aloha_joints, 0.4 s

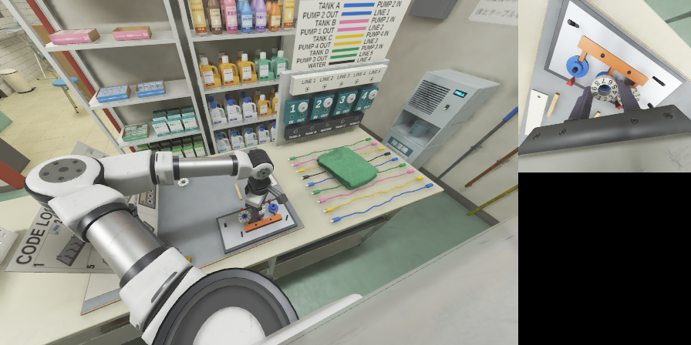R joints -40 103 99 133 87 75 44, 558 -149 78, 0 0 -100, -70 71 0, 45. Torso joints 638. Base. Camera 244 -29 629, 64 -24 -73, -36 -93 0
[-0.701, 1.791, 1.720, 2.324, 1.511, 1.311, 0.764, 0.41, 0.638, 0.000, 0.000, 0.000]

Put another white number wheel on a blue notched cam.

[-0.692, 1.772, 1.760, 2.322, 1.553, 1.294, 0.754, 0.32, 0.638, 0.000, 0.000, 0.000]
